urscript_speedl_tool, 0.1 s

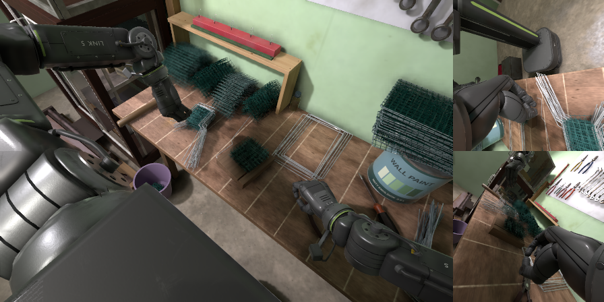R 179 527 239, -14 91 38, -31 -41 86, 0, tips 15 29 91, 16 43 91, 5 37 63, -8 34 55, -18 33 50. L -131 459 465, 41 85 32, -15 -28 95, 2, tips 12 -30 105, 18 -43 106, 4 -44 106, -10 -44 102, -23 -47 92. Camera 615, 0 81 59, 100 0 0

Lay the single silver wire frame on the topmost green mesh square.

speedl(in_tool([0.000, 0.000, 0.000, 0.00, 0.00, 0.00]), a=5) # right
rq_move(255) # right
set_thumb([0.000, 0.019, -0.001]) # right
set_index([0.000, 0.000, 0.000]) # right
set_middle([0.000, 0.000, 0.000]) # right
set_ring([0.000, 0.000, 0.000]) # right
set_little([0.000, 0.000, 0.000]) # right
speedl(in_tool([-0.047, -0.040, 0.100, 0.31, 0.12, -0.68]), a=5) # left
rq_move(255) # left
set_thumb([-0.005, -0.013, 0.000]) # left
set_index([0.000, 0.000, 0.000]) # left
set_middle([0.000, 0.000, 0.000]) # left
set_ring([0.000, 0.000, 0.000]) # left
set_little([0.000, 0.000, 0.000]) # left
